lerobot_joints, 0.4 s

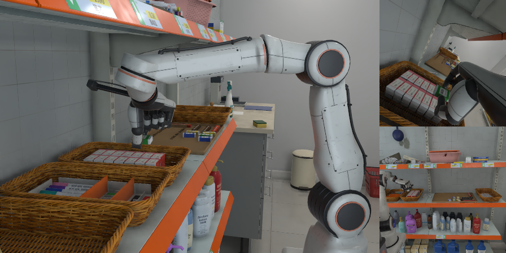R joints -19 6 93 -90 113 76, 584 -37 110, 15 -28 -95, 3 -96 29, 11, tips 25 44 154, 25 90 155, 9 63 89, -14 60 80, -31 59 72. Torso joints 404. Base. Camera 223 937 357, 22 -96 -19, -97 -23 1
{"j1.pos": -19.2, "j2.pos": 5.7, "j3.pos": 93.3, "j4.pos": -90.2, "j5.pos": 112.5, "j6.pos": 75.6, "grip.pos": 8, "thumb_x.pos": 24.7, "thumb_y.pos": 43.9, "thumb_z.pos": 154.1, "index_x.pos": 25.3, "index_y.pos": 89.5, "index_z.pos": 155.5, "middle_x.pos": 9.2, "middle_y.pos": 63.1, "middle_z.pos": 89.5, "ring_x.pos": -14.5, "ring_y.pos": 60.0, "ring_z.pos": 79.9, "little_x.pos": -31.2, "little_y.pos": 59.4, "little_z.pos": 72.4, "t1.pos": 403.8, "forward.pos": 0.0, "left.pos": 0.0, "turn_left.pos": 0.0}

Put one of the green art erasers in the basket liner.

{"j1.pos": -30.2, "j2.pos": 13.1, "j3.pos": 86.8, "j4.pos": -96.0, "j5.pos": 124.3, "j6.pos": 75.9, "grip.pos": 0, "thumb_x.pos": 25.7, "thumb_y.pos": 51.9, "thumb_z.pos": 151.1, "index_x.pos": 25.3, "index_y.pos": 83.5, "index_z.pos": 154.5, "middle_x.pos": 9.2, "middle_y.pos": 64.1, "middle_z.pos": 88.5, "ring_x.pos": -14.8, "ring_y.pos": 60.3, "ring_z.pos": 79.7, "little_x.pos": -30.6, "little_y.pos": 59.4, "little_z.pos": 72.3, "t1.pos": 403.8, "forward.pos": 0.0, "left.pos": -0.2, "turn_left.pos": 0.0}
